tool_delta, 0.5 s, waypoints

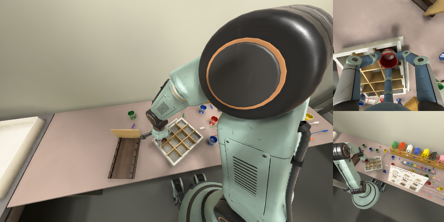R -34 612 255, 0 100 0, 3 0 100, 40, tips 0 -27 146, 23 14 146, -26 15 146. Base. Camera 685, 0 80 60, 100 0 0

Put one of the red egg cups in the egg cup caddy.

R499501481500500500538t500480500i517510500m484509500 B500500500
